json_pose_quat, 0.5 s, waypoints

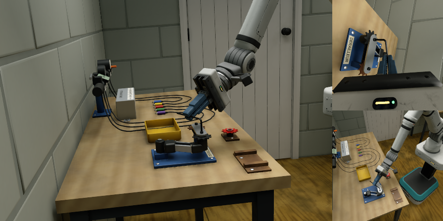R 728 22 112, 84 23 -50, 48 13 87, 3. Camera 1099 828 352, -35 -91 -25, -93 37 -7
{"arm": {"position": [0.728, 0.022, 0.112], "rotation": [0.304, 0.526, 0.688, 0.398], "gripper": 0.003}}

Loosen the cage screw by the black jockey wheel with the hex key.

{"arm": {"position": [0.739, 0.026, 0.112], "rotation": [0.257, 0.438, 0.747, 0.430], "gripper": 0.000}}
